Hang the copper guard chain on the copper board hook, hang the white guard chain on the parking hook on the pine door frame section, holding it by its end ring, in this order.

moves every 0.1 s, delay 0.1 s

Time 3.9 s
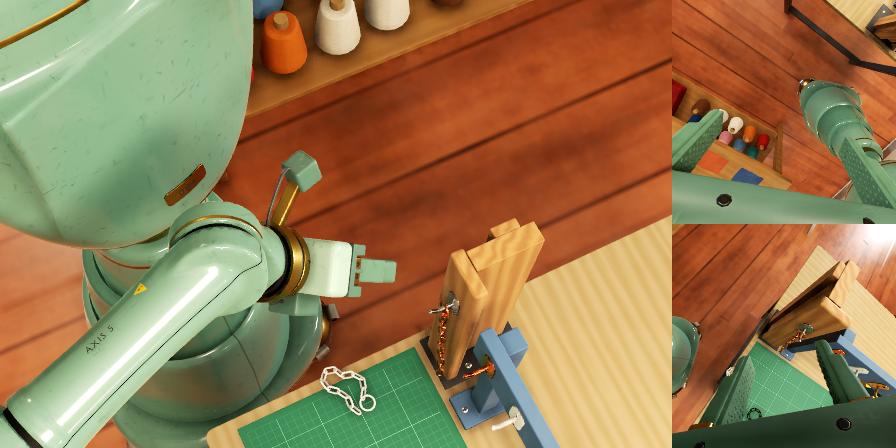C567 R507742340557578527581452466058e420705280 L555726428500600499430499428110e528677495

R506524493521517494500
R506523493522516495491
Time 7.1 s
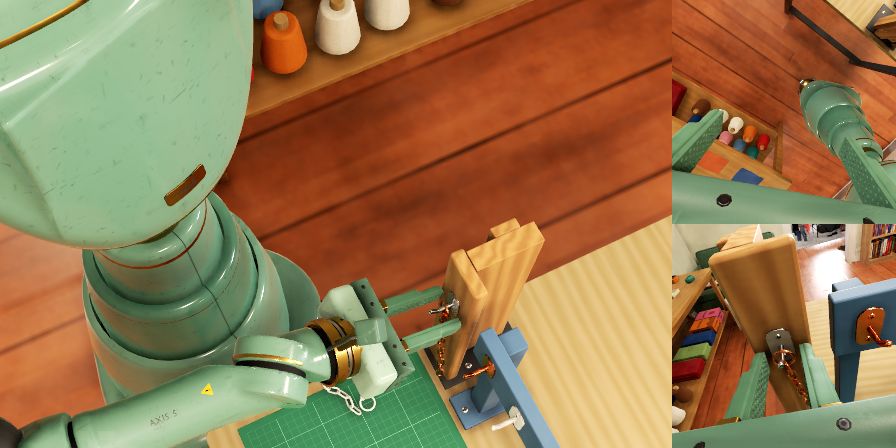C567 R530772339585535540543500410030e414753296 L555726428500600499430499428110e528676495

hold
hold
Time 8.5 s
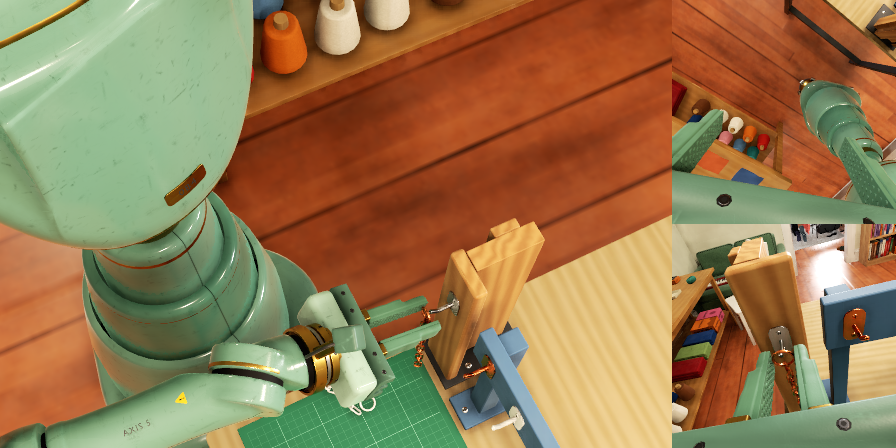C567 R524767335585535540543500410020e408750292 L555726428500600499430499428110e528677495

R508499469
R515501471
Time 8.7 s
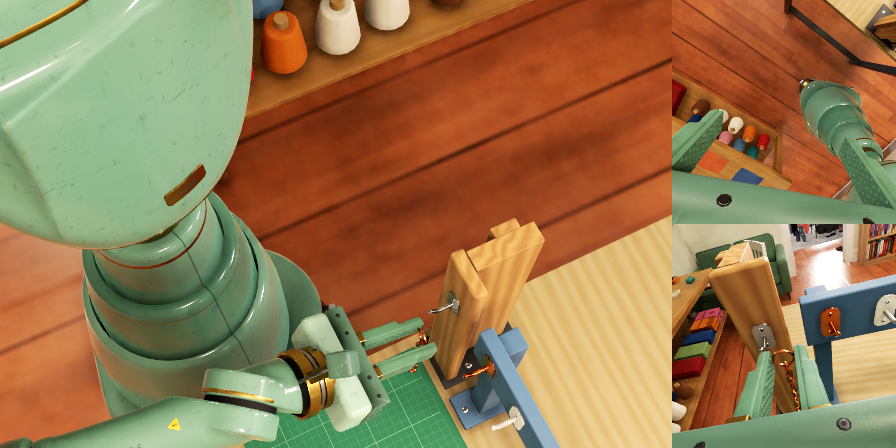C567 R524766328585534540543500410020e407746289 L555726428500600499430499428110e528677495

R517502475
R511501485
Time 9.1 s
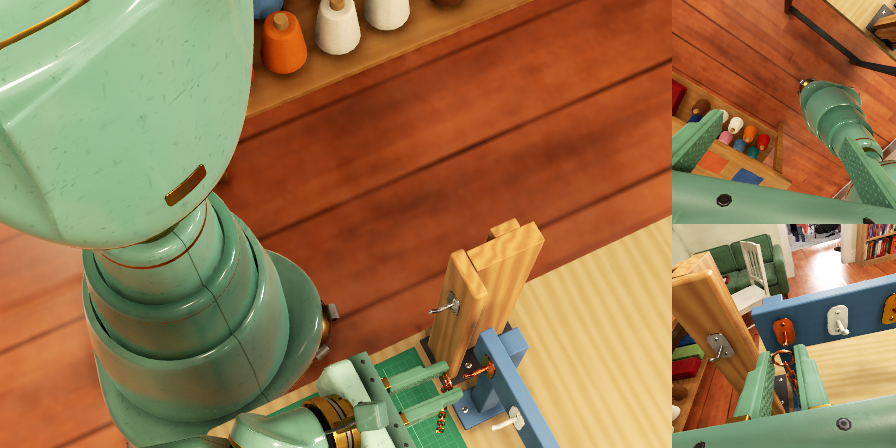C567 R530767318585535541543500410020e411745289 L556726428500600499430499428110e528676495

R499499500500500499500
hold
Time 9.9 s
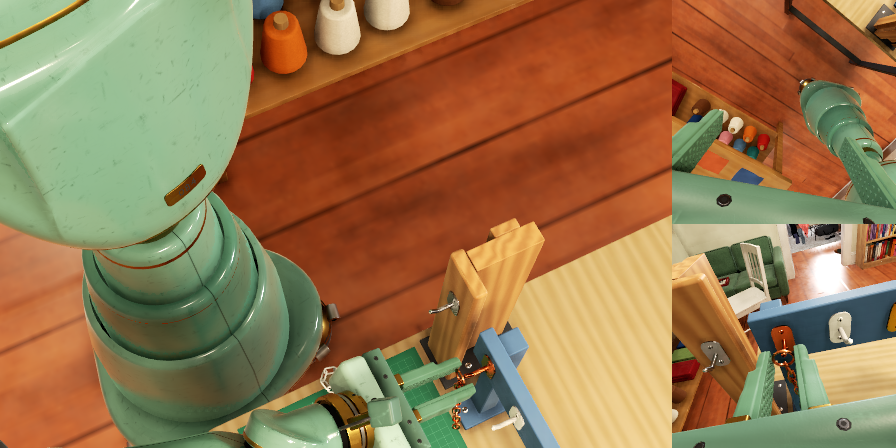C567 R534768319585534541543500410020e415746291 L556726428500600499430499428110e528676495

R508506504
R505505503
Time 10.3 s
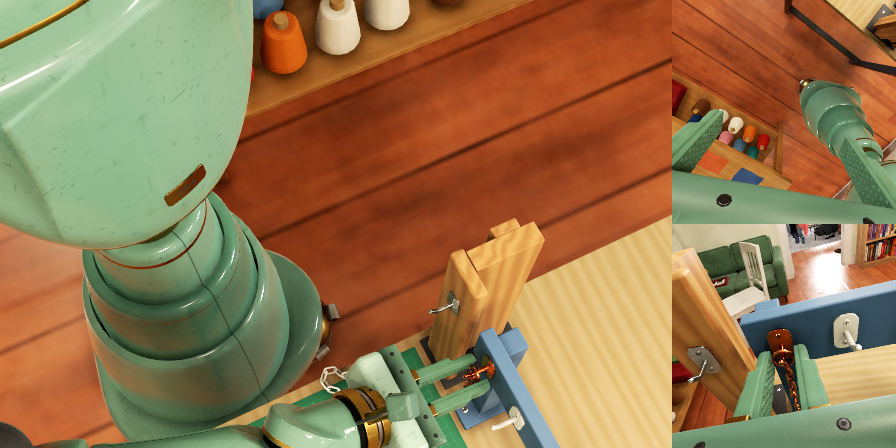C567 R537771321585534540543500410020e419747293 L556726428500600499430499428110e528676495

hold
hold
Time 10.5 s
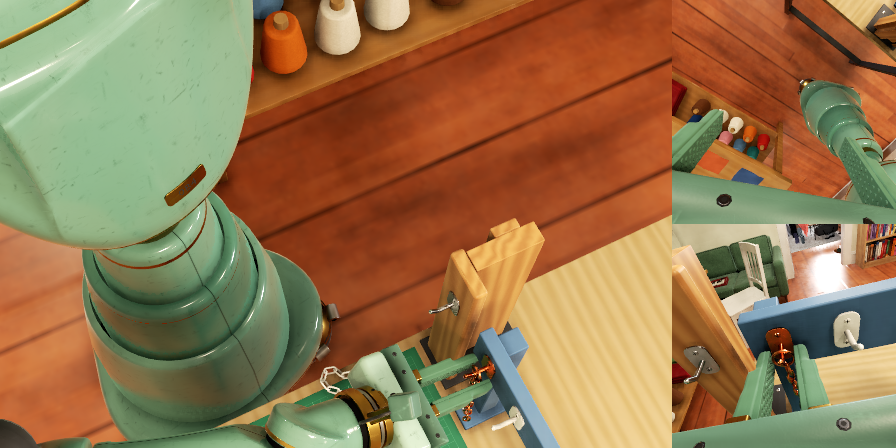C567 R538771321585534540543500410020e419748294 L556726428500600499430499428110e528676495

hold
hold
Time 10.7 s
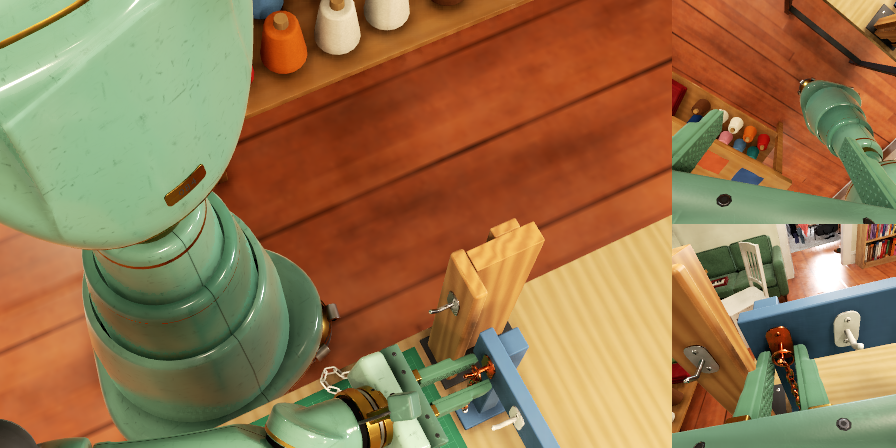C567 R538771321585534540543500410020e419748294 L556726428500600499430499428110e528676495

R500499500500500500518
hold
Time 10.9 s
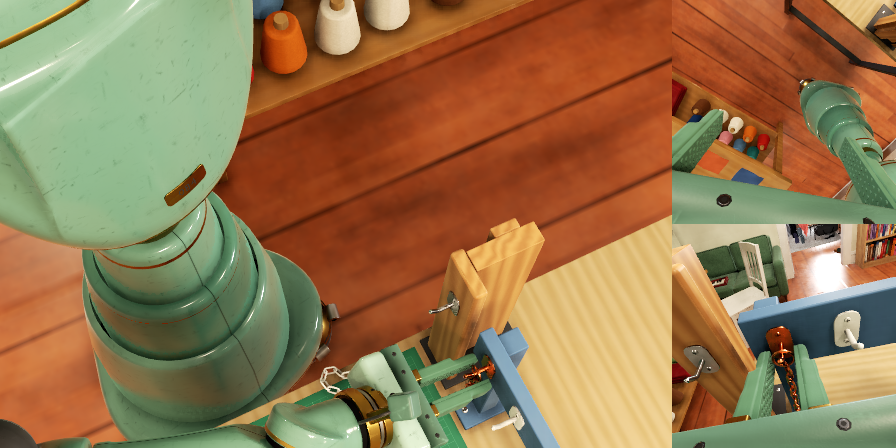C567 R538771321585534540543500410020e419748294 L556726428500600499430499428110e528676495

hold
hold
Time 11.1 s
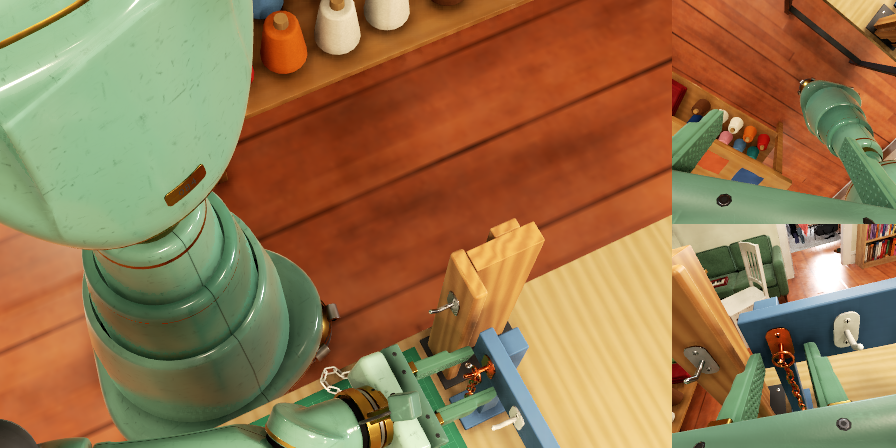C567 R538771321585534540543500410038e419747294 L556726428500600499430499428110e528676495

hold
hold
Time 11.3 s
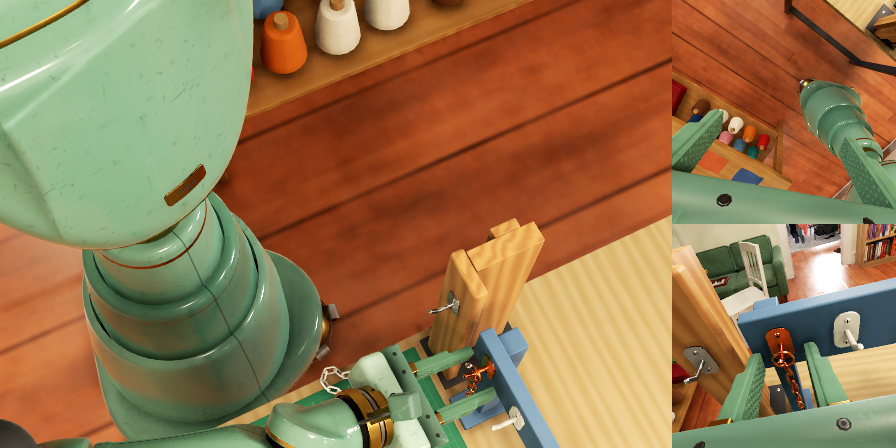C567 R538771321585534540543500410038e419747294 L556726428500600499430499428110e528676495

hold
hold
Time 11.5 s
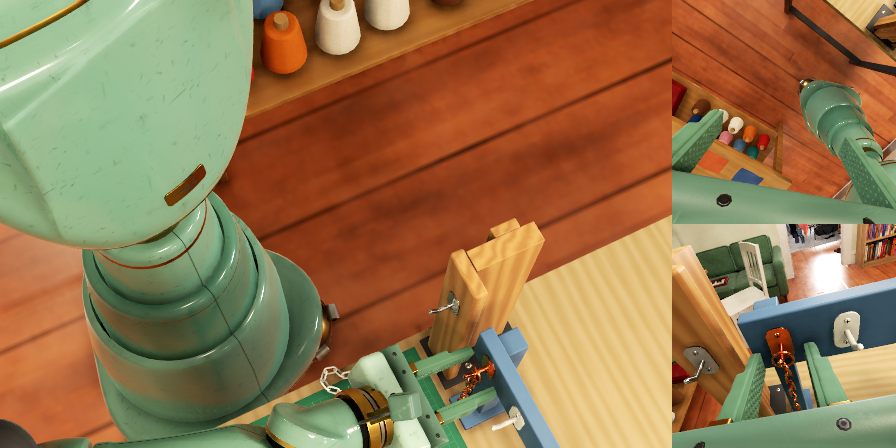C567 R538771321585534540543500410038e419747294 L556726428500600499430499428110e528676495

hold
hold
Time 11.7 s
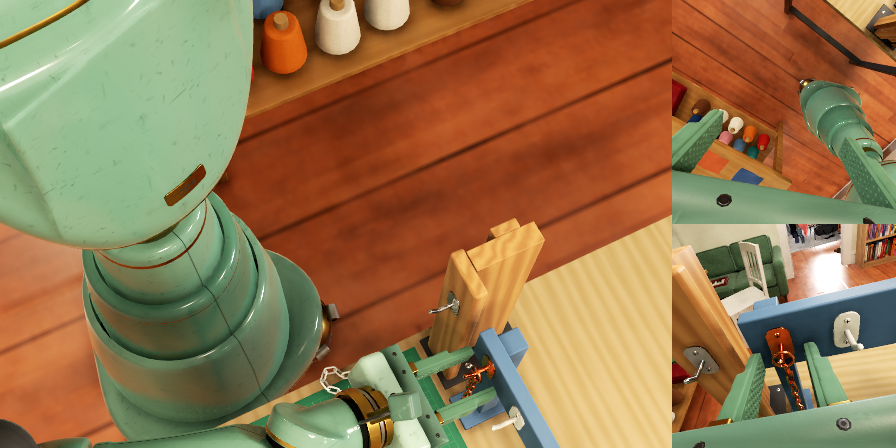C567 R538771321585534540543500410038e419747294 L556726428500600499430499428110e528676495

R488498496501501505500
R476497491502503510500
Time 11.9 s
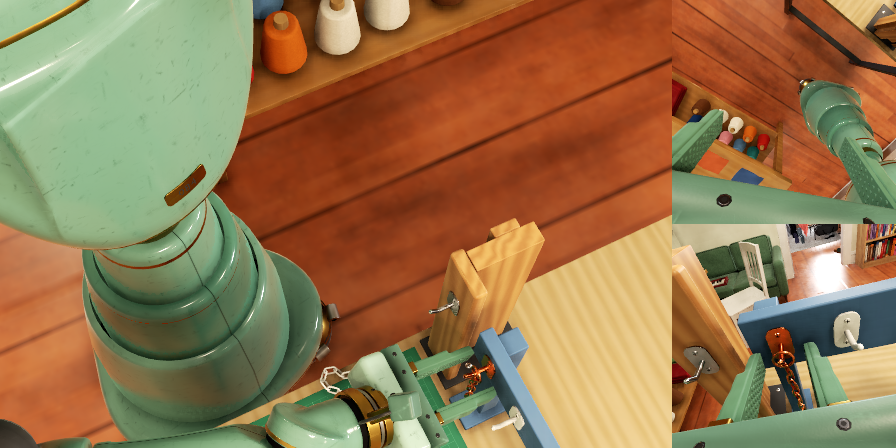C567 R538771321585534540543500410038e419747294 L556726428500600499430499428110e528676495

R469504491503505517500
R468513495503507523500
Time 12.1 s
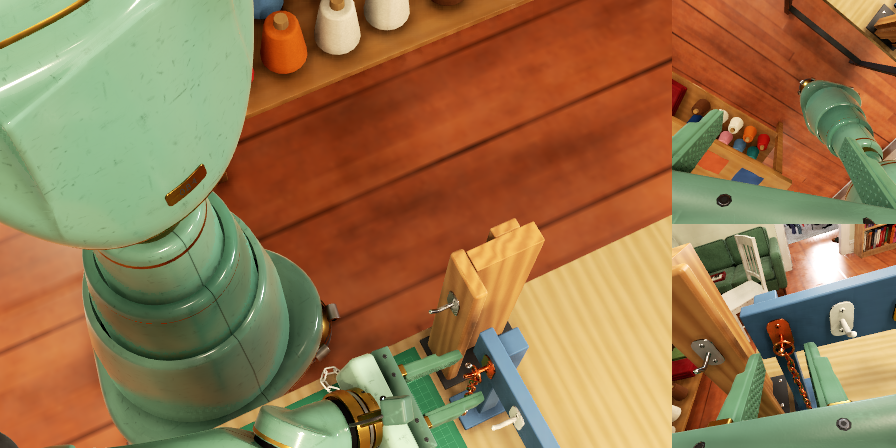C567 R533771319583539539541504409038e415744290 L556726428500600499430499428110e528676495

R472522499503509526500
R477529502503510527500
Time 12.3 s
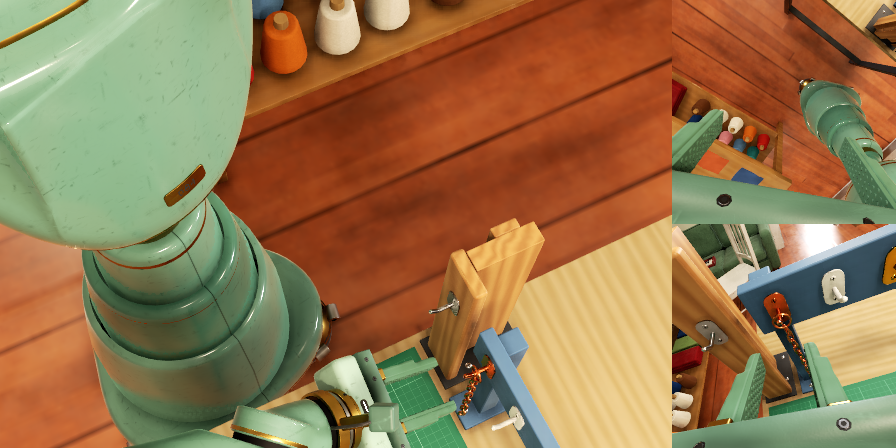C567 R526773318578552536535513407038e412739286 L555725428500600499430499428110e528677495

R481533505502511526500
R485534506501512525500
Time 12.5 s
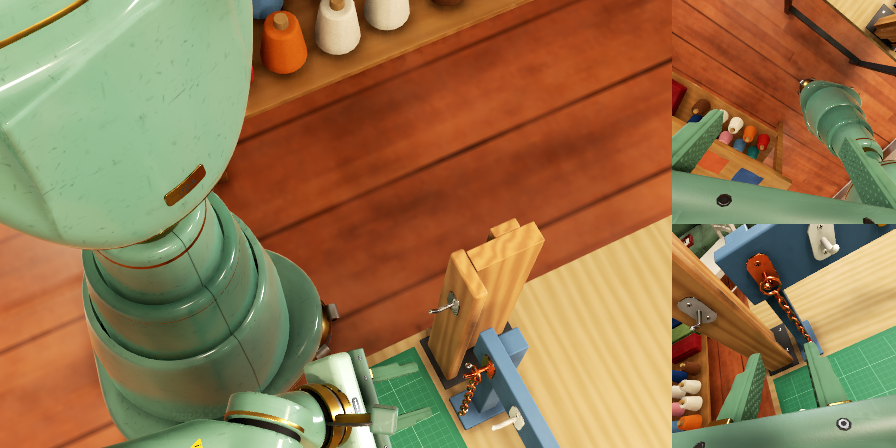C567 R521780319569565532524522405038e413736285 L555726428500600499430499428110e528676495

R488535506500514525500
R490536507499515525500
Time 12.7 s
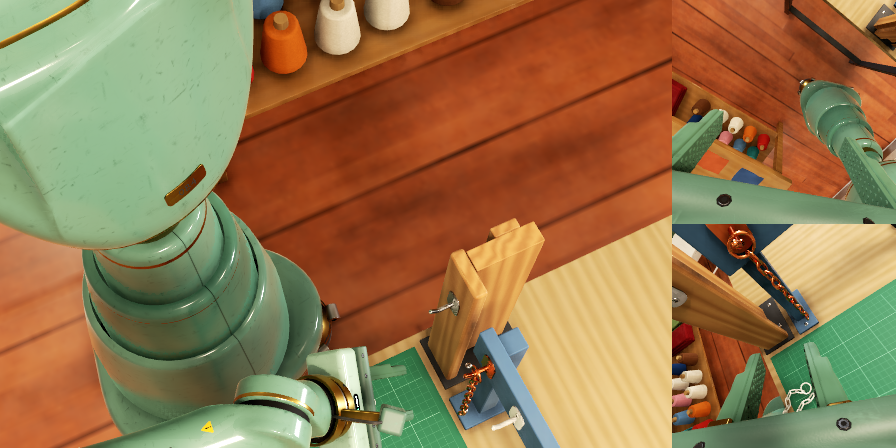C567 R518787320558577527511526404038e417736286 L555726428500600499430499428110e528676495

R492536507498515524500
R494536507497515523500
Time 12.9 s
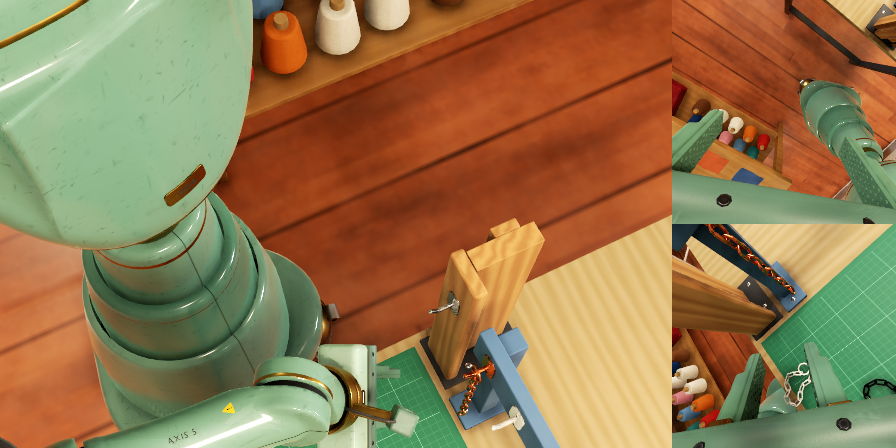C567 R515795321545586522494527404038e422735288 L555726428500600499430500428110e528676495

R495536506495516522500
R496535505494516521500
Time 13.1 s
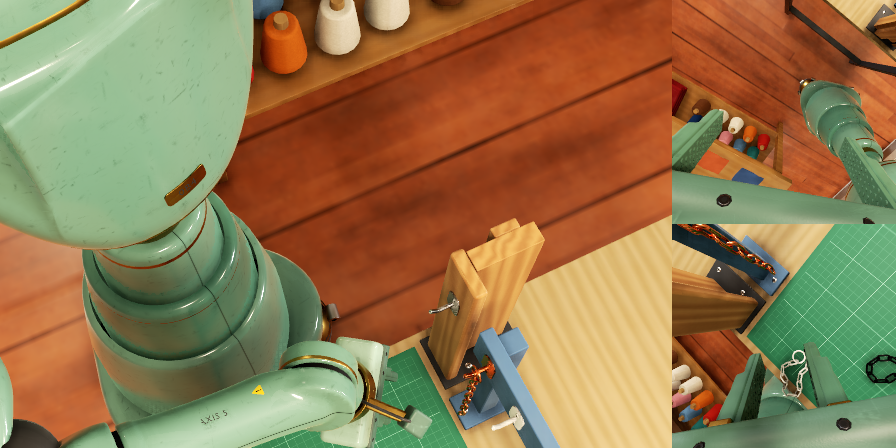C567 R514804323532593516479523405038e430736292 L556726428500600499430500428110e528676495

R497532504494514518500
R498526502494512514500
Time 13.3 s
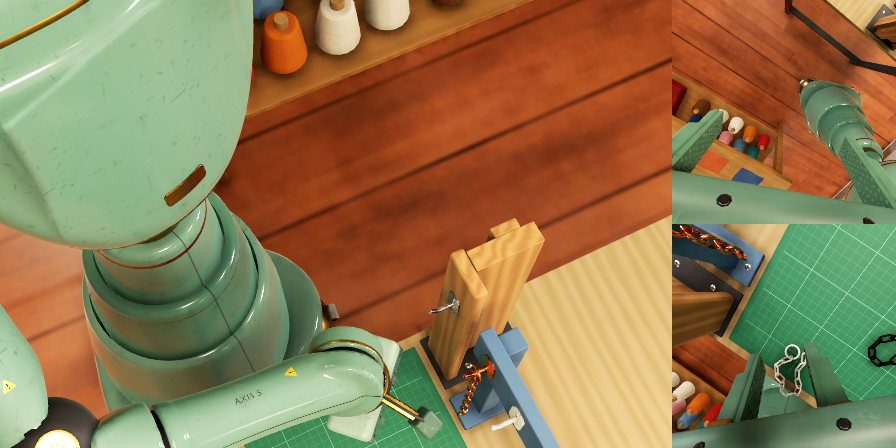C567 R513813324515599507461513409038e441738301 L556726428500600499430500428110e528676495

R499514501496507508500
hold
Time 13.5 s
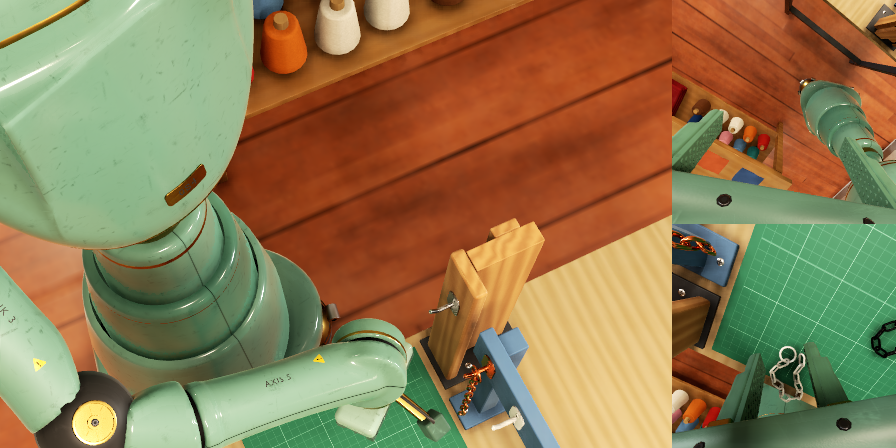C567 R513818325507600504454506411038e444738304 L556726428500600499430500428110e528676495

hold
R499500500500500500500
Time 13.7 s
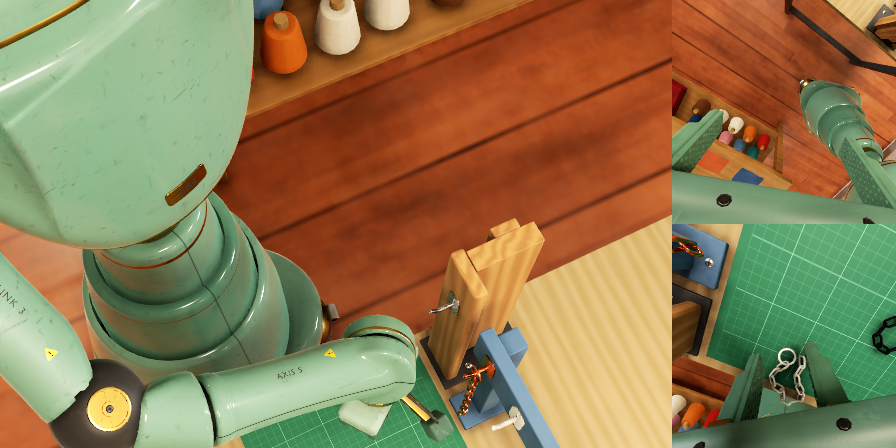C567 R513819325505600502452504412038e445739305 L556726428500600499430499428110e528676495

R500500500
hold
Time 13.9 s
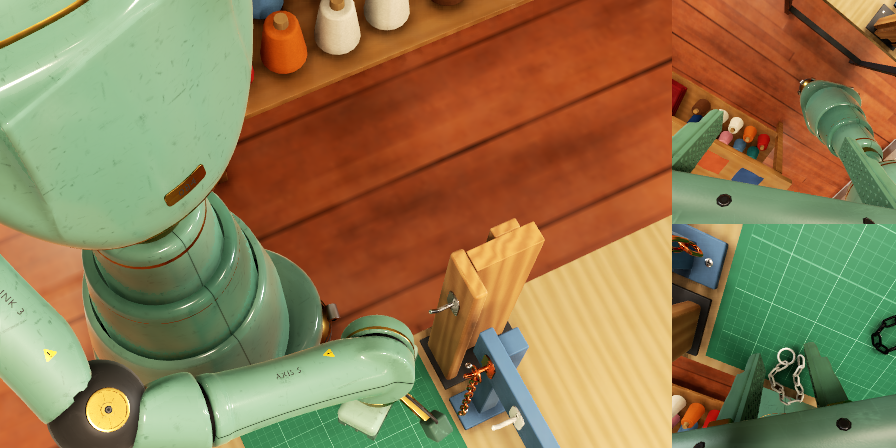C567 R513819325505600502452504412038e445739305 L555726428500600499430499428110e528676495

R500501500500500500495
R500508501499500501500
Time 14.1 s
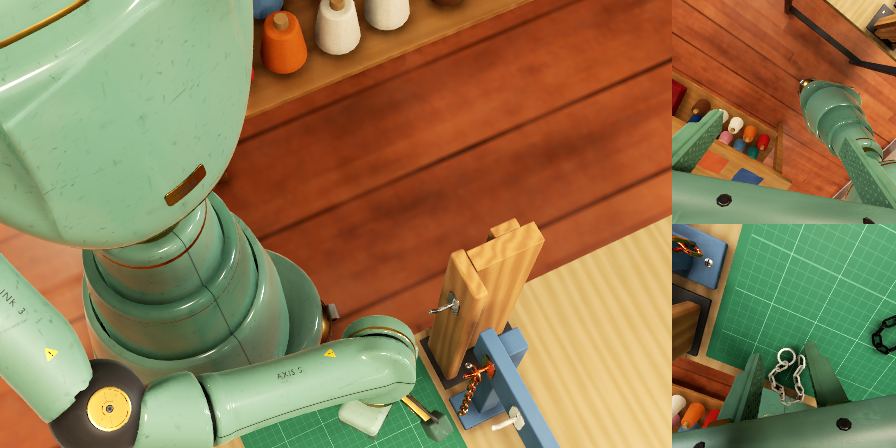C567 R513819325504600502452504412038e445739305 L556726428500600499430499428110e528676495

R501515502499499502495
R501515502499499502500
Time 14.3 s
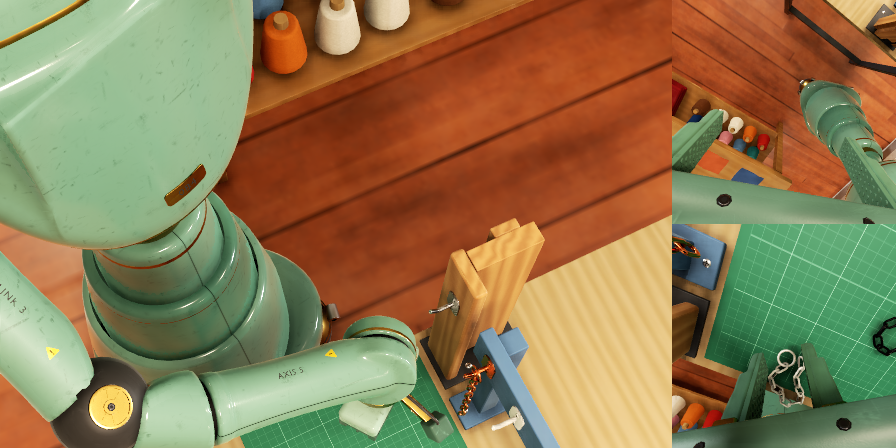C567 R513822325503600502452503412028e447740308 L555726428500600499430499428110e528676495

R500513501499500502500
R499510501499500502500
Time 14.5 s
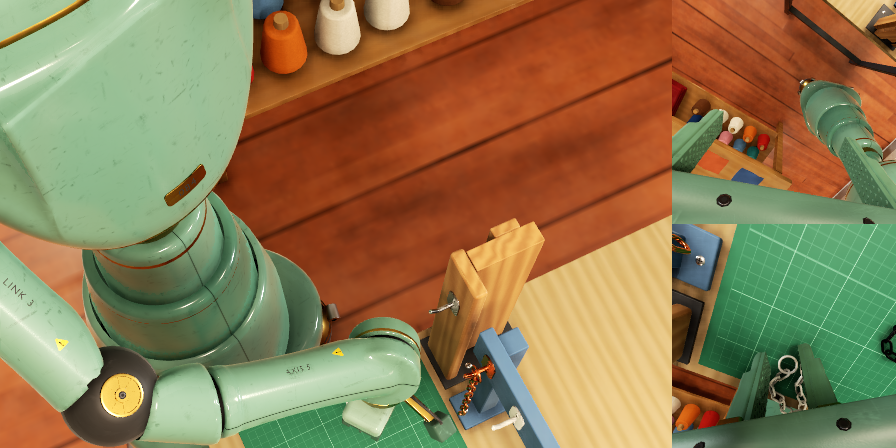C567 R513824325502600501453502412028e447741310 L556726428500600499430499428110e528676495

R498507501
R495504503499500500500
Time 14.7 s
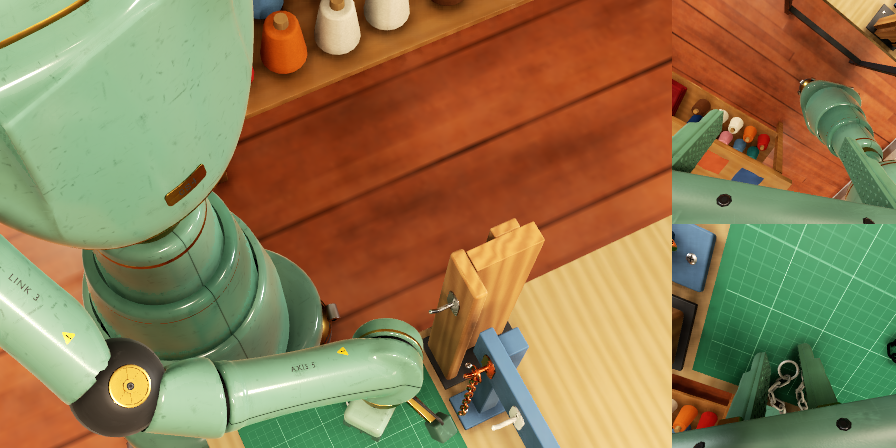C567 R513827325500600501453501412028e448742312 L556726428500600499430499428110e528676495

R491502504
R493501503
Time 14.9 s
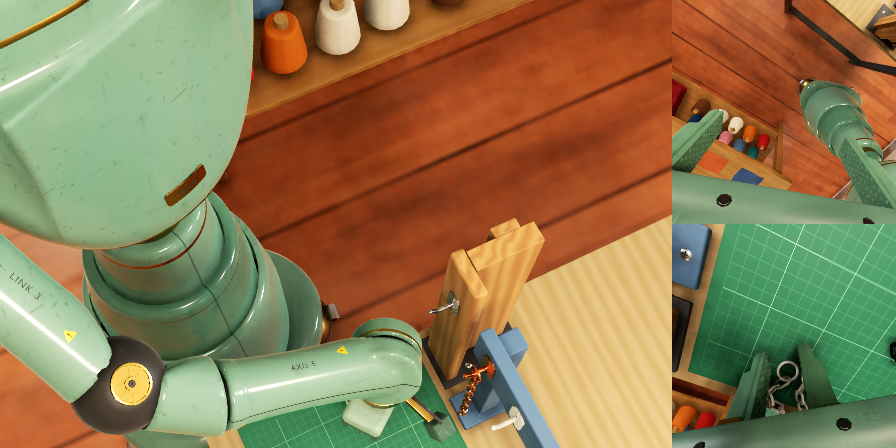C567 R512828326500600500453500412028e448743312 L556726428500600499430499428110e528676495

R497502501
hold
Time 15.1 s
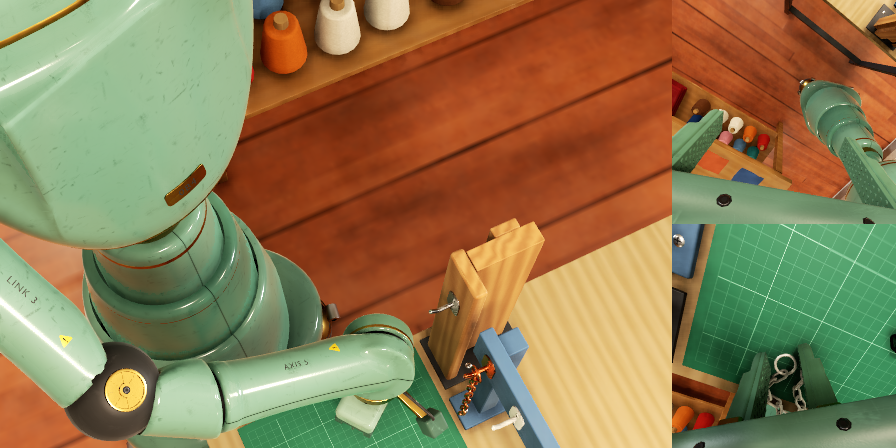C567 R511828326500600500453500412028e447743311 L555726428500600499430499428110e528676495

hold
R500501501500500500472
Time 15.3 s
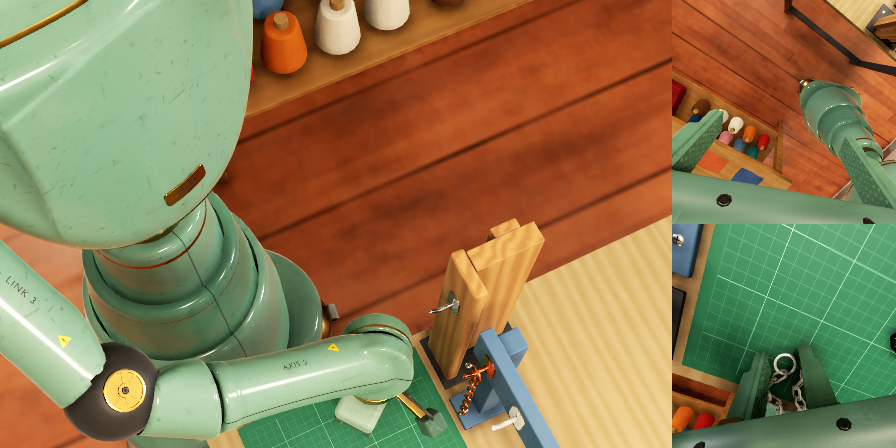C567 R511828326500600500453500412028e447743311 L555726428500600499430499428110e528676495

hold
R500500500
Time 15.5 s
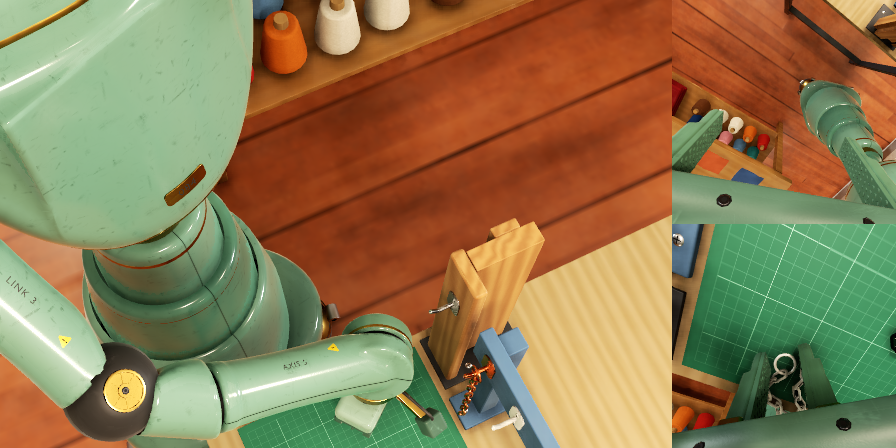C567 R511828327500600500453500412021e447743311 L555726428500600499430499428110e528677495

hold
hold
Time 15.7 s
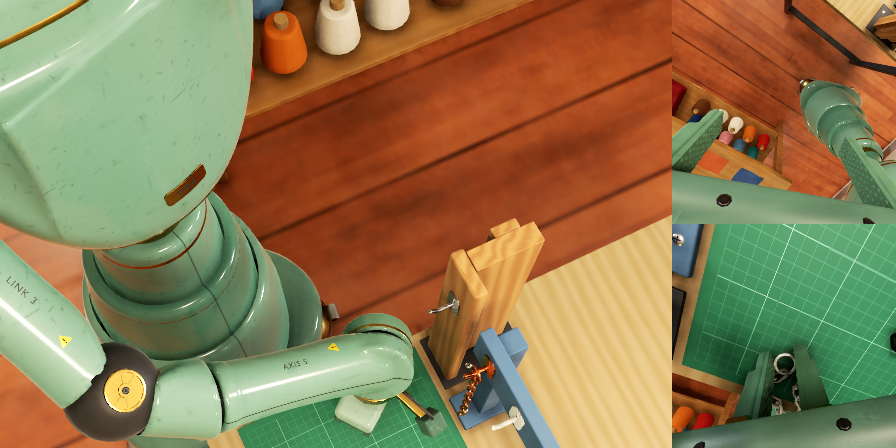C567 R511828327500600499453500412020e447743311 L555726428500600499430499428110e528677495

R500499500500500500510
hold
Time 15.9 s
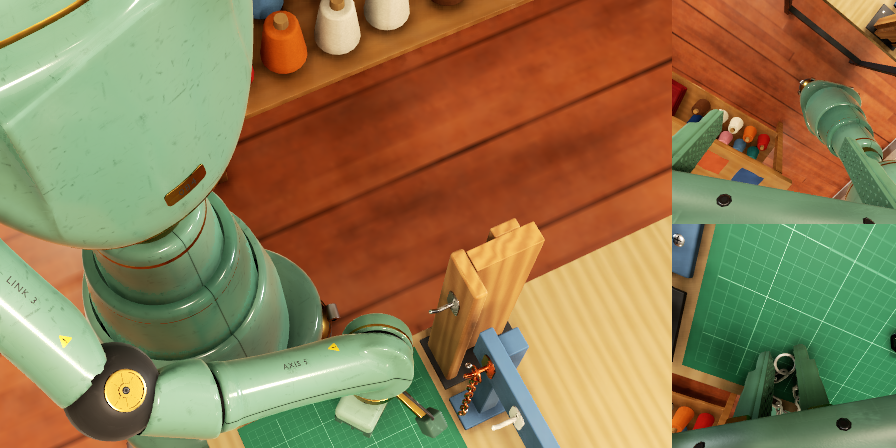C567 R511828327500600500453500412020e447743311 L556726428500600499430499428110e528676495

R500500500500500500494
hold
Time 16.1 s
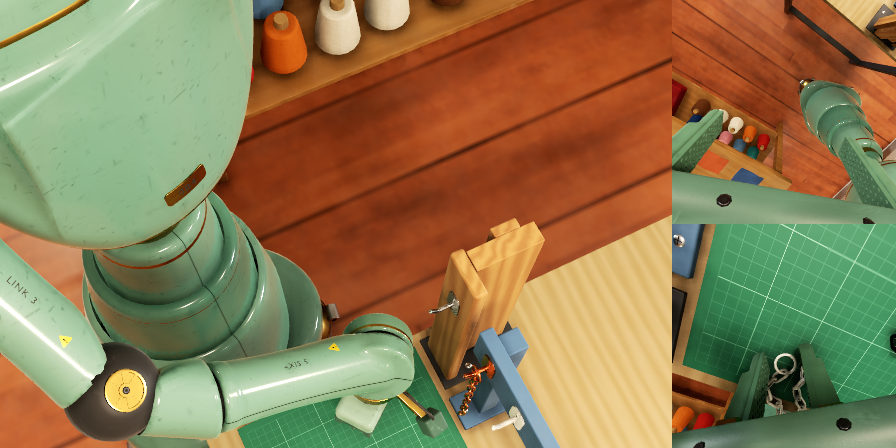C567 R511828326500600499453500412030e447743311 L556726428500600499430499428110e528676495

R499499501500500500492
hold
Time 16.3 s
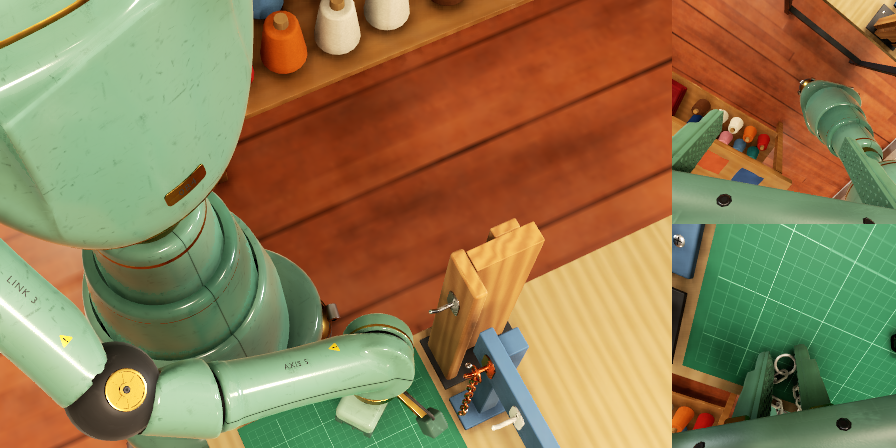C567 R511828326500600499453500412021e447743311 L556726428500600499430499428110e528676495

hold
R500500499
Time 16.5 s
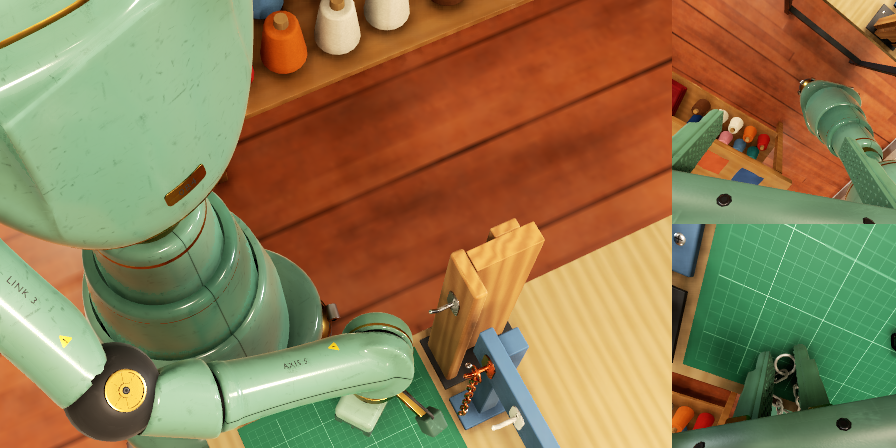C567 R511828327500600499453500412020e447743311 L556726428500600499430499428110e528676495

R500500500500500500492
hold
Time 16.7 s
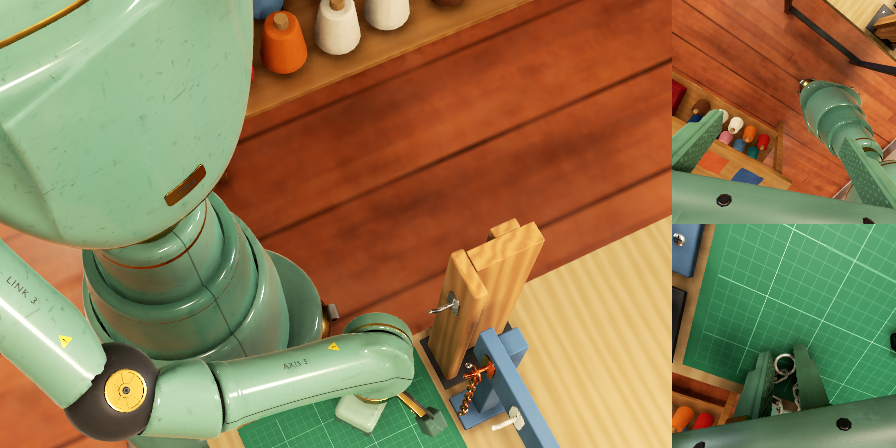C567 R511828326500600499453500412020e447743311 L556726428500600499430499428110e528676495

hold
hold
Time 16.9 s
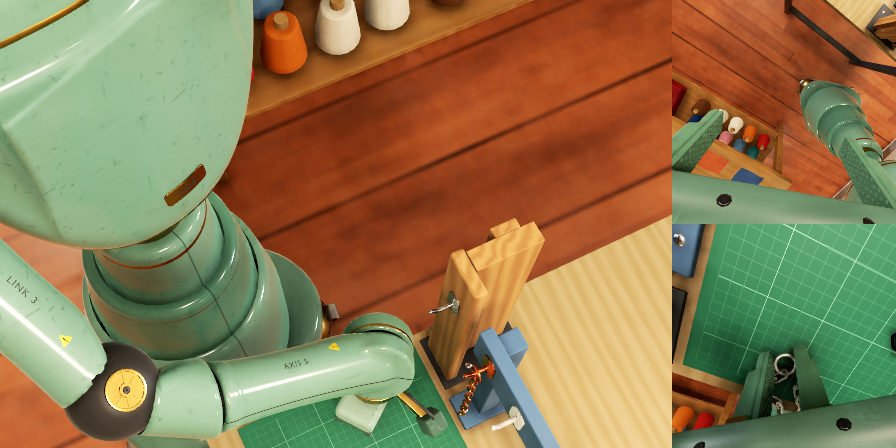C567 R511828327500600499453500412020e447743311 L556726428500600499430499428110e528676495

hold
hold
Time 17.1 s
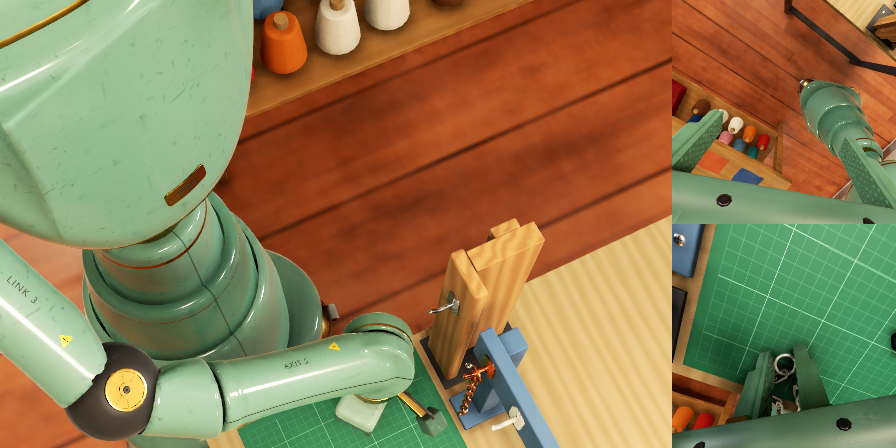C567 R511828327500600499453500412020e447743311 L556726428500600499430499428110e528676495

R499500499
hold
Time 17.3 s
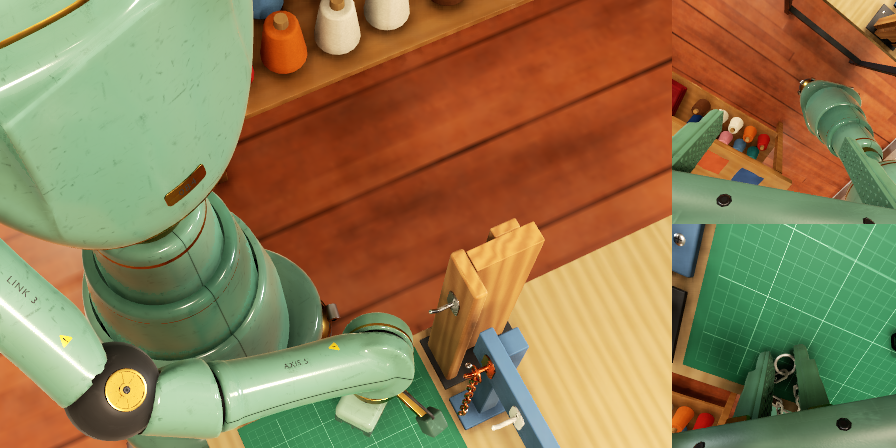C567 R511828327500600499453500412020e447743311 L556726428500600499430499428110e528676495

hold
R499498500
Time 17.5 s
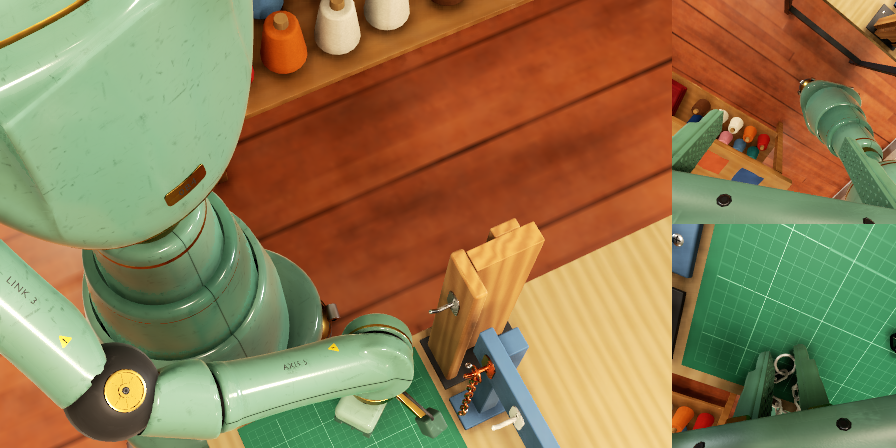C567 R511828326500600499453500412020e447743311 L556726428500600499430499428110e528676495

R499492500501499498500
R500484500502496496500
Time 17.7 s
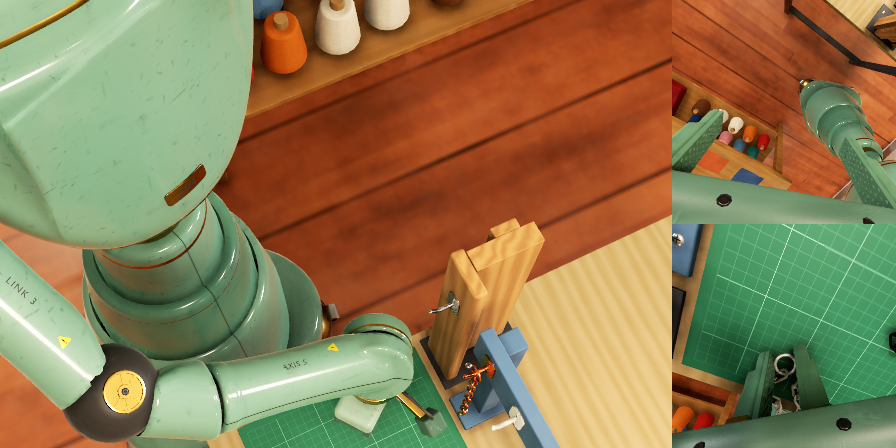C567 R510827327501600500453500412020e447743310 L556726428500600499430499428110e528676495

R500475499504492491500
R499469499506489486500
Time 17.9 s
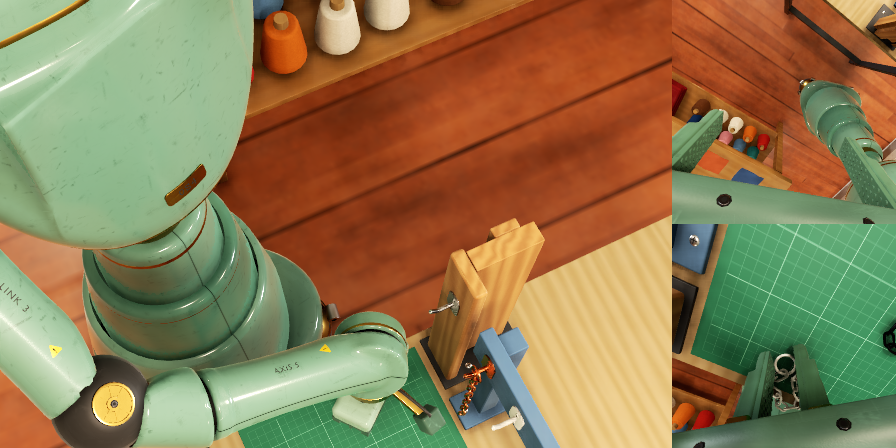C567 R511823327505600502457504410020e445741307 L556726428500600499430499428110e528677495

R499463500507486482500
R500457500506484479500
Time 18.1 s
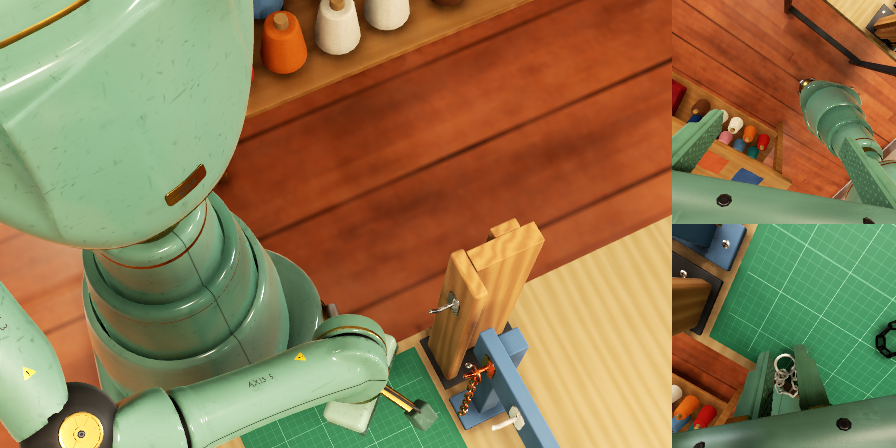C567 R511816326517598507466512407020e439739300 L556726428500600499430499428110e528677495

R500454500505484478500
R500454500505484477500
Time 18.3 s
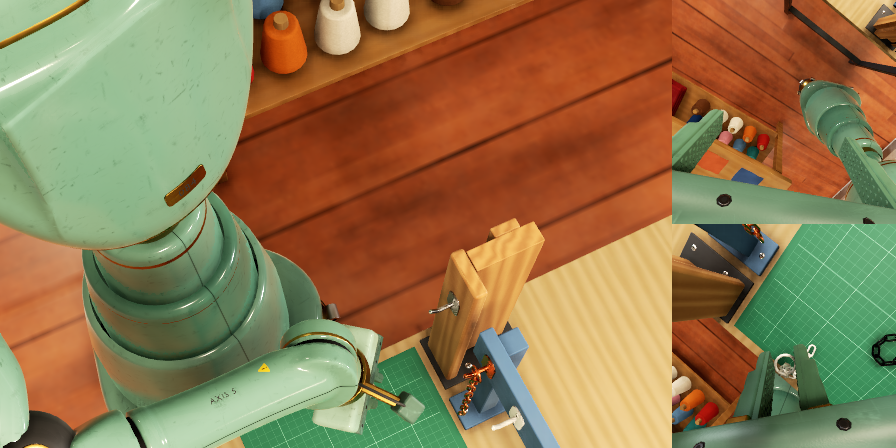C567 R511806326531594513481520404020e431737293 L555726428500600499430499428110e528677495

R500455501504484476500
R500455501502485475500
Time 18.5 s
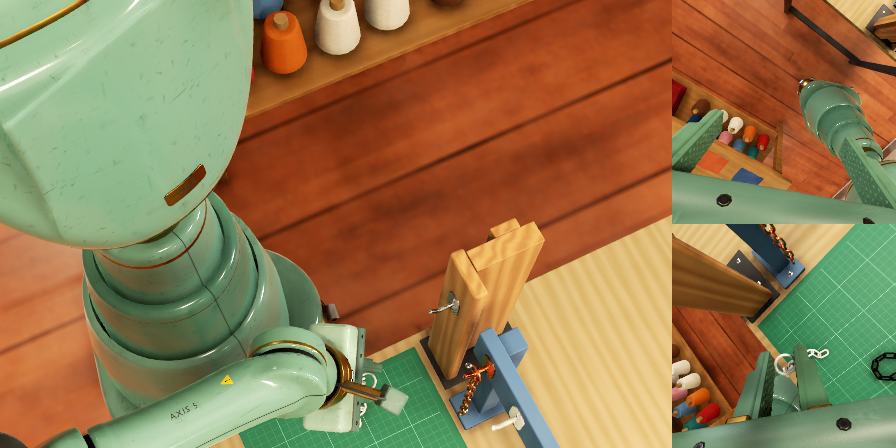C567 R511796326545587520496525403020e423735288 L556726428500600499430499428110e528677495

R501455502501486474500
R502455503500487474500
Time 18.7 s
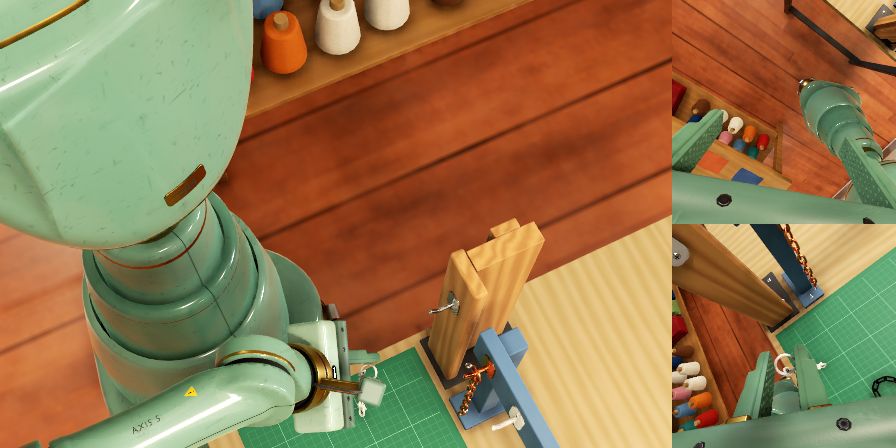C567 R511786327558577526512524404020e415734285 L555726428500600499430499428110e528677495

R504456505499488473500
R507458507498489473500
